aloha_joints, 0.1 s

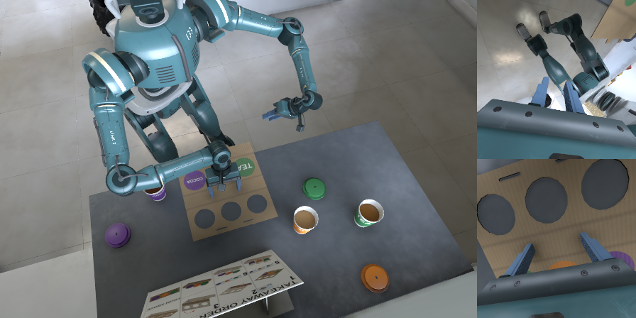R joints 65 34 -86 104 -125 88 -79, 453 -135 16, 19 -11 -98, -51 -86 0, 90. L joints 63 48 -81 85 -66 97 1, 362 212 45, -62 -36 -70, -32 -70 64, 30. Torso joints 386. Base. Camera 817 -442 1080, -34 36 -87, 73 69 0
[1.091, 0.841, -1.406, 1.482, -1.146, 1.691, 0.020, 0.27, 1.135, 0.592, -1.493, 1.809, -2.179, 1.535, -1.376, 0.82, 0.386, 0.000, 0.000, 0.000]

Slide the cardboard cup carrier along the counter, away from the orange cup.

[1.023, 0.892, -1.352, 1.548, -1.026, 1.525, 0.209, 0.27, 1.127, 0.586, -1.500, 1.823, -2.174, 1.546, -1.358, 0.82, 0.386, 0.000, 0.000, 0.000]
